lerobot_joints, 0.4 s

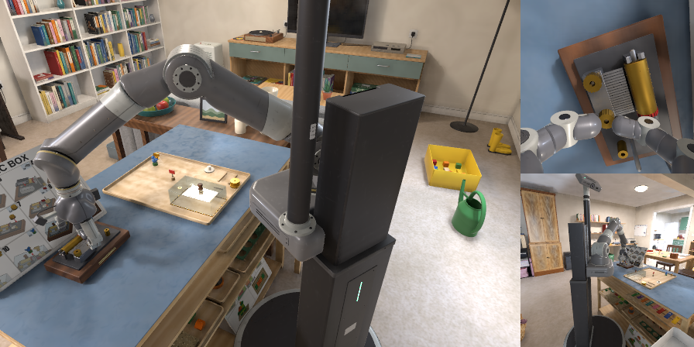R joints -66 50 -1 76 -16 63 31, 338 601 874, 0 0 -100, 96 28 0, 10, tips 0 -18 158, 30 115 165, 0 15 160, -30 113 166. Torso joints 747. Base. Camera -539 561 1566, 72 -45 -54, -53 -85 0
{"j1.pos": -66.2, "j2.pos": 50.0, "j3.pos": -1.5, "j4.pos": 76.3, "j5.pos": -15.7, "j6.pos": 63.0, "j7.pos": 30.9, "grip.pos": 7, "thumb_x.pos": 0.0, "thumb_y.pos": -18.5, "thumb_z.pos": 157.6, "index_x.pos": 30.3, "index_y.pos": 114.8, "index_z.pos": 164.9, "middle_x.pos": 0.0, "middle_y.pos": 15.2, "middle_z.pos": 159.6, "ring_x.pos": -30.3, "ring_y.pos": 113.1, "ring_z.pos": 165.6, "t1.pos": 746.8, "forward.pos": 0.0, "left.pos": 0.0, "turn_left.pos": 0.0}

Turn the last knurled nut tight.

{"j1.pos": -65.4, "j2.pos": 50.0, "j3.pos": -0.3, "j4.pos": 76.3, "j5.pos": -16.9, "j6.pos": 63.1, "j7.pos": 27.0, "grip.pos": 12, "thumb_x.pos": 0.0, "thumb_y.pos": -22.0, "thumb_z.pos": 157.6, "index_x.pos": 30.3, "index_y.pos": 113.8, "index_z.pos": 166.0, "middle_x.pos": 0.0, "middle_y.pos": 19.3, "middle_z.pos": 159.6, "ring_x.pos": -30.3, "ring_y.pos": 113.2, "ring_z.pos": 165.5, "t1.pos": 746.7, "forward.pos": 0.0, "left.pos": 0.1, "turn_left.pos": 0.0}
